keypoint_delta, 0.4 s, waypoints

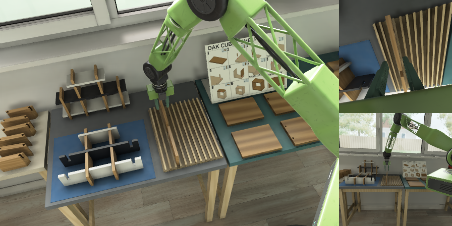R -97 971 863, 0 100 0, 97 0 26, 36. Base. Camera 1099, -5 76 65, 100 7 0

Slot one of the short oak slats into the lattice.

R504582502501499501501499498 B500500500
